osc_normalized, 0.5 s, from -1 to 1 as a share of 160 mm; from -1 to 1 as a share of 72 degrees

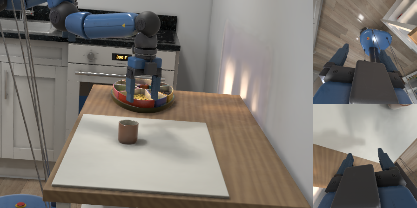R 304 -560 99, 0 0 -100, -99 -11 0, 76. L 300 235 155, 0 0 -100, 0 -100 0, 94. Base. Camera -347 -1961 505, 43 86 -27, 90 -43 8

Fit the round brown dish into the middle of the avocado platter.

[-0.426, -0.567, -0.004, 0.000, 0.000, 0.000, -0.62, 0.000, 0.000, 0.000, 0.000, 0.000, 0.000, -1.00, 0.000, 0.000, 0.000]
